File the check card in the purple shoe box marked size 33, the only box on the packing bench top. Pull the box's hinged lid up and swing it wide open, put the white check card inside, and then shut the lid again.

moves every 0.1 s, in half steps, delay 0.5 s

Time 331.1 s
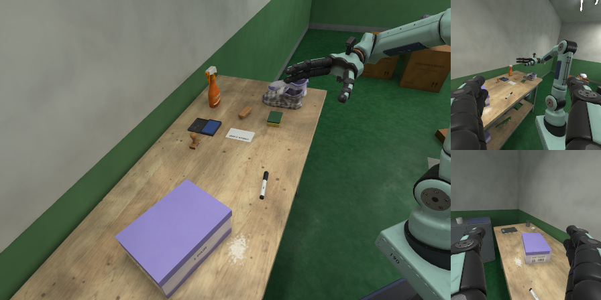C542 R556599424424507436436500576152t500408677i515590678m485590678e641557394 L592577274482507598597484519153t500592677i515409678m485409678e688562233

hold
R493504495504498498500t500504500i500497500m500497500
R481512487508496494500t500507500i500493500m500493500
R463522478514492489500t500510500i500490500m500490500
R447534468522488485500t500510500i500490500m500490500
R436542460526484481500t500509500i500490500m500490500
R432542455528484480500t500507499i500490499m500490499
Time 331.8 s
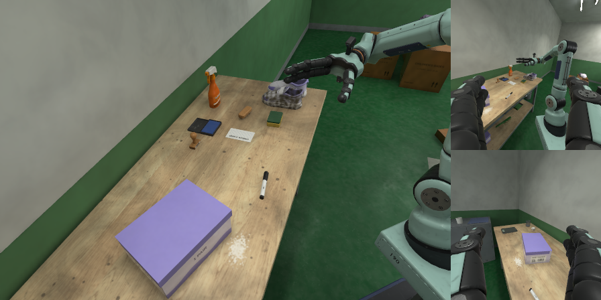C542 R556600424424507436435500576152t500408677i515590678m485590678e641557394 L592577274482507598597484519153t500592677i515409678m485409678e688562233

R429544454530484479500t500506499i500490499m500490499
R429544454530484479500t500506500i500490500m500490500
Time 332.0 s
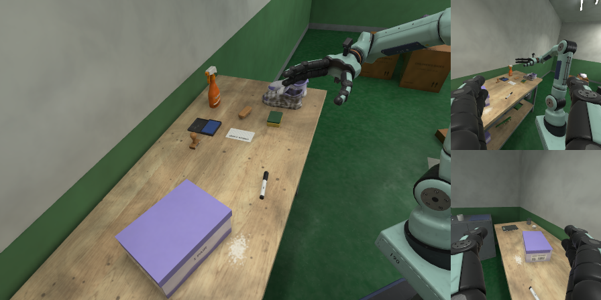C542 R553601422425512434434499575148t500414677i515584679m485584679e640557394 L592577274482507598597484519153t500592677i515409678m485409678e688562233

R429544454532486480500t500507500i500490500m500490500
R429546454532486480500t500508500i500489500m500489500
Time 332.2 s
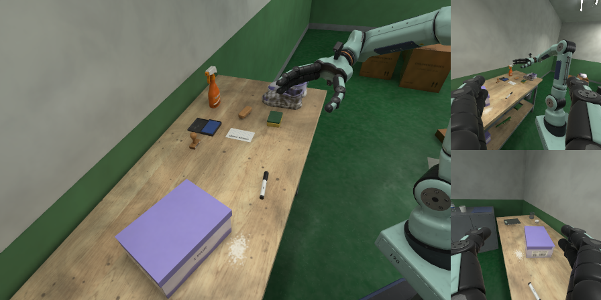C542 R547606418430522432430497571134t500421677i515578679m485578679e639558395 L592577274482507598597484519153t500592677i515409678m485409678e688562233

R429550450533488482500t500508500i500488500m500488500
R427554446534490483500t500508500i500488500m500488500
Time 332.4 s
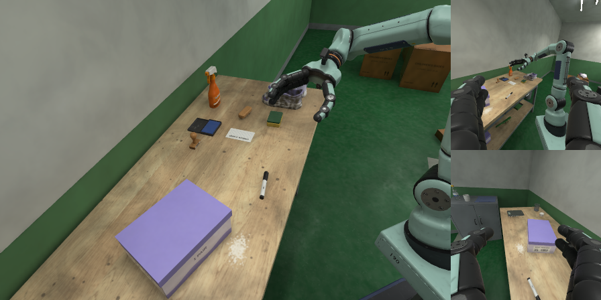C542 R540611413437534430425496566123t500425677i515571678m485571678e637558396 L592577274482507598597484519153t500592677i515409678m485409678e688562233

R430556443538492486500t500508500i500489500m500489500
R433558439540496490500t500509500i500489500m500489500
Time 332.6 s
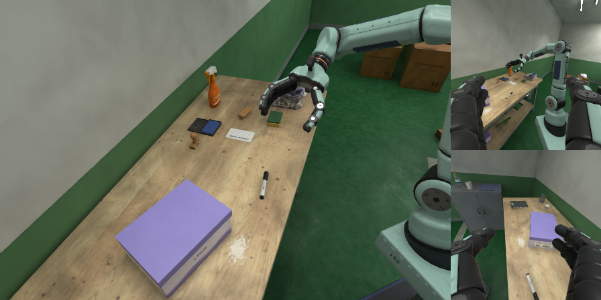C542 R532616408445546430420495560113t500429677i515565678m485565678e634559398 L592577274482507598597484519153t500592677i515409678m485409678e688562233

R436558436539500494500t500509500i500489500m500489500
R442560435539504499500t500509500i500495500m500495500
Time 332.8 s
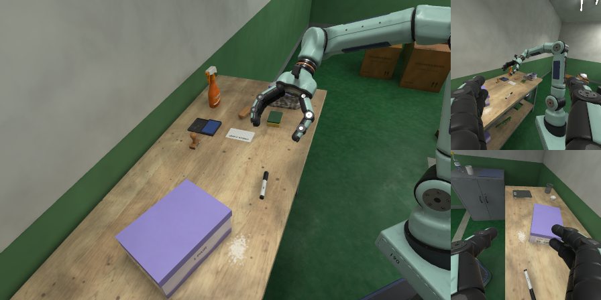C542 R525621403452557434417494555101t500434677i515558678m485558678e630559400 L592577274482507598597484519153t500592677i515409678m485409678e688562233

R451558439539506503500t500509500i500496500m500496500
R462552445535508508500t500510500
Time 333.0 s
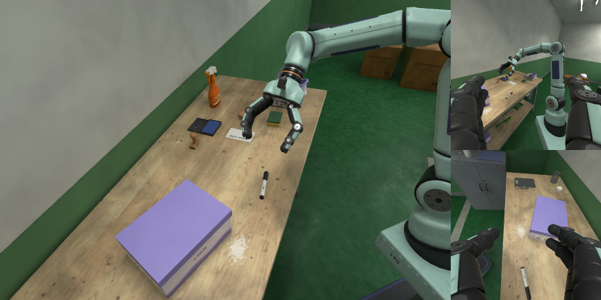C542 R518627398459568439414493551089t500439677i515551678m485551678e626561403 L592577274482507598597484519153t500592677i515409678m485409678e688562233

R469544449531508509500t500502500i500497500m500497500
R476540454528508511500t500501500i500499500m500499500
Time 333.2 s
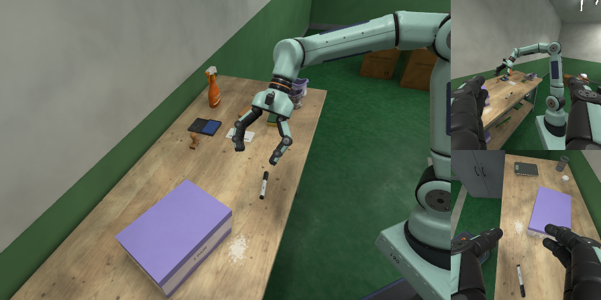C542 R511634392462577449413489548078t500444677i515544678m485544678e622562405 L592577274482507598597484519153t500592677i515409678m485409678e688562233

R481538460526510512500t500502500
R484538463524510513500i500498500m500498500
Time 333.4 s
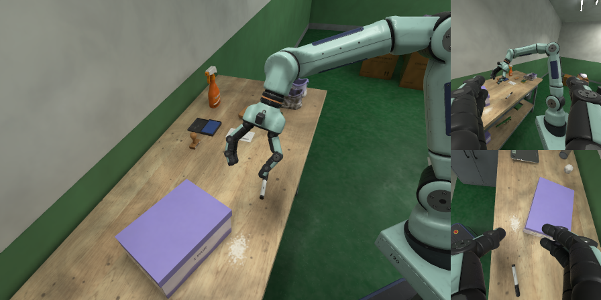C542 R505640385462584460413483547068t500450677i515541678m485541678e618563406 L592577274482507598597484519153t500592677i515409678m485409678e688562233

R485534465521510512500t500509499i500493499m500493499
R488534466519508513500t500502500i500501500m500501500e473504486
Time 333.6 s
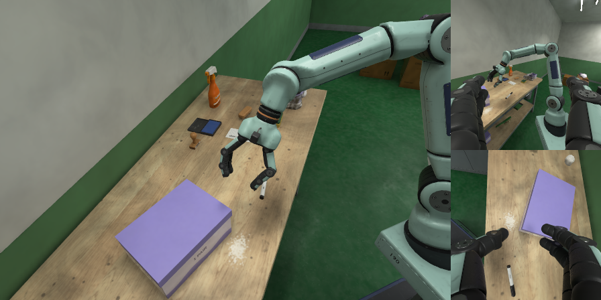C542 R501646380459587471415475546061t500456677i515539678m485539678e616564406 L592577274482507598597484519153t500592677i515409678m485409678e688562233

R487532469519508513500t500501500i500502500m500502500e472504478
R487534464520510515500e464506475
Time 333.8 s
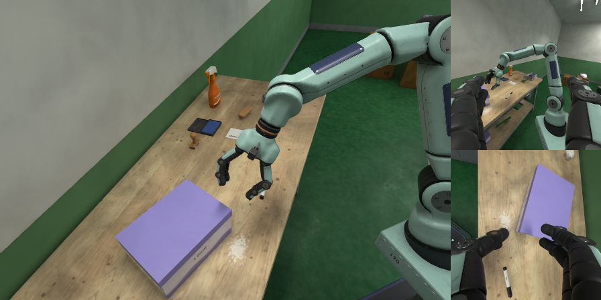C542 R498650375455587481417467546061t500455677i515539678m485539678e613565406 L592577274482507598597484519153t500592677i515409678m485409678e688562233

R487536464522510514500e457508470
R487536464522510514500
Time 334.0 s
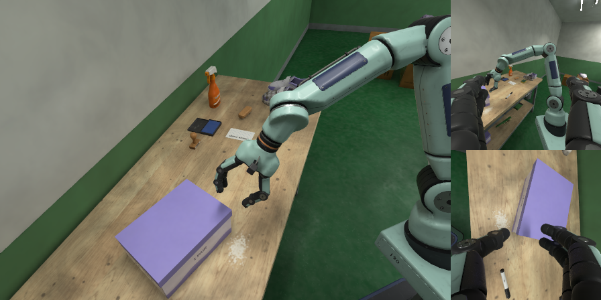C542 R496654372451586490421460546058t500457677i515538678m485538678e611565405 L592577274482507598597484519153t500592677i515409678m485409678e688562233

R484536463523510516500
R484540461526512516500
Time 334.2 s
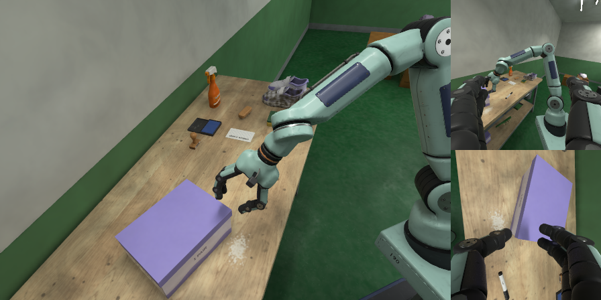C542 R494657369447585496424454545053t500461676i515536678m485536678e608566404 L592577274482507598597484519153t500592677i515409678m485409678e688562233

R481544456528512516500
R479548452528514517500
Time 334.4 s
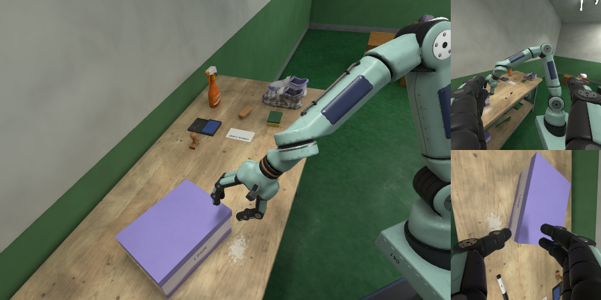C542 R493660365443582504427447544055t500460676i515538678m485538678e605566402 L592577274482507598597484519153t500592677i515409678m485409678e688562233

R482546453529512519500
R487536464523510516500
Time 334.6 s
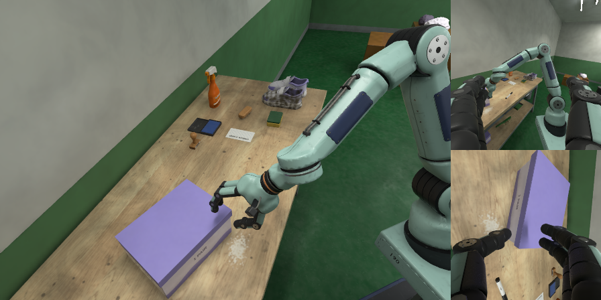C542 R491664361439579513432440542055t500460676i515538678m485538678e600567398 L592577274482507598597484519153t500592677i515409678m485409678e688562233

R491524478516508510500
R496512491
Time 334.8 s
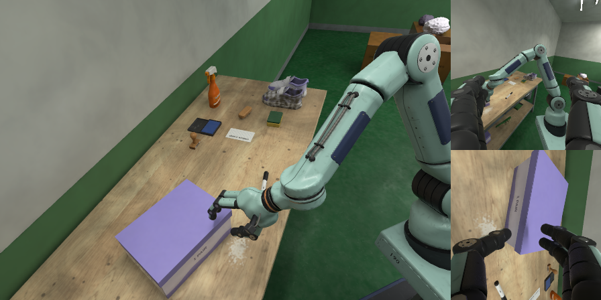C542 R489668357436573522437433539055t500460676i515538678m485538678e593570394 L592577274482507598597484519153t500592677i515409678m485409678e688562233

hold
hold
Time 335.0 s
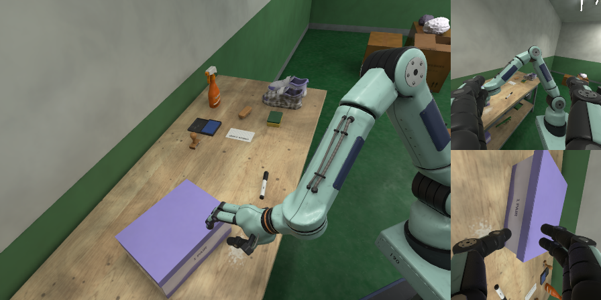C542 R487673352433567532443426535055t500460676i515538678m485538678e584574386 L592577274482507598597484519153t500592677i515409678m485409678e688562233

R490508511
R476516523
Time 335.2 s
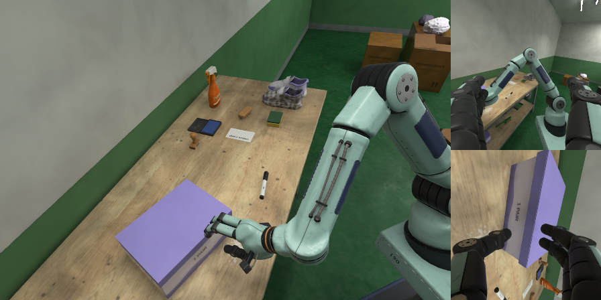C542 R485676349431561539448421531055t500460676i515538678m485538678e578578378 L592577274482507598597484519153t500592677i515409678m485409678e688562233

R463524533
R458524538
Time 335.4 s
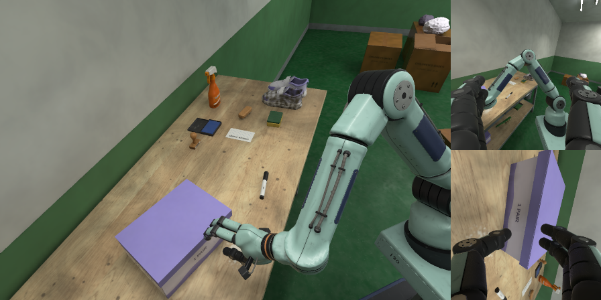C542 R485677348430559541449419530055t500460676i515538678m485538678e575580375 L592577274482507598597484519153t500592677i515409678m485409678e688562233

R465514533
R474504524
